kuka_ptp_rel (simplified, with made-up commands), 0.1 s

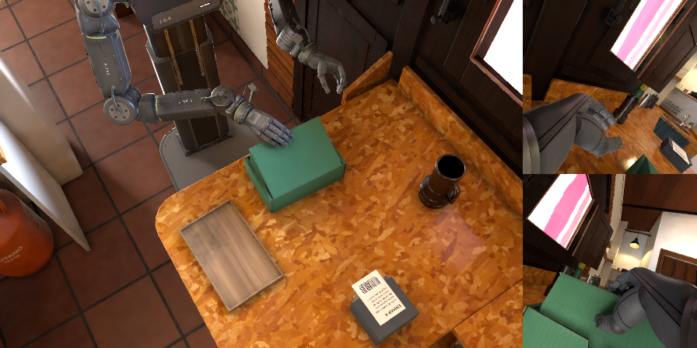R joints 22 14 -65 100 -55 -41 98, 494 111 129, 62 53 -58, 67 3 74, 35, tips 14 17 104, 18 64 105, 4 66 105, -10 69 102, -23 66 91. L joints -28 23 -1 134 -36 -42 137, 441 288 169, 91 -34 -25, -35 -94 -1, 20, tips 12 -23 105, 18 -56 105, 3 -55 105, -10 -56 102, -23 -58 91. Torso joints 865. Base. Camera 1149 -221 1307, -43 17 -89, 44 90 -5

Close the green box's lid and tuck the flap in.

R: PTP_REL {A1 0.80, A2 0.14, A3 -0.12, A4 1.36, A5 6.16, A6 -2.57, A7 -3.02}
R: GRIP(40.8)
R: SET_thumb({thumb_x -0.3, thumb_y -4.1, thumb_z 0.1})
R: SET_index({index_x 0.0, index_y 1.7, index_z 0.0})
R: SET_middle({middle_x 1.0, middle_y 1.0, middle_z 0.0})
R: SET_little({little_x 0.0, little_y 1.0, little_z 0.0})
L: GRIP(20.3)
